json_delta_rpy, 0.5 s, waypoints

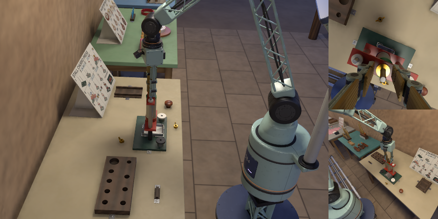R 602 -268 276, 0 0 -100, 0 -100 0, 43. Base. Camera 932 1166 1185, -22 -79 -57, -97 24 4

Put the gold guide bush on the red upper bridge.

{"arm": {"position": {"x": -0.1, "y": 0.0, "z": 22.2}}, "base": {"forward": 0.1, "left": 0.1, "turn_left": 0.0}}
